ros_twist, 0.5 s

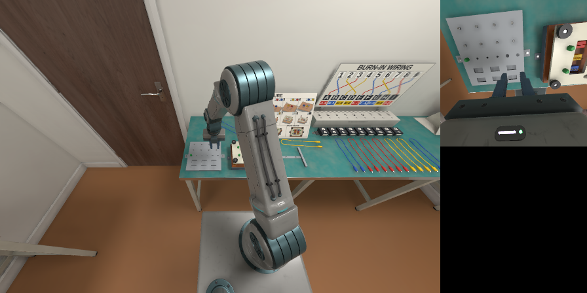R 522 172 930, 0 0 -100, -1 -100 0, 26. Base. Camera 0 149 1572, 63 -1 -78, -1 -100 0

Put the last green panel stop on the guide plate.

twist: {linear: {x: 0.035, y: 0.225, z: -0.061}, angular: {x: 0.00, y: 0.00, z: 0.00}}
gripper: {position: 0.026}
cmd_vel: {linear: {x: 0.000, y: 0.000}, angular: {z: 0.000}}
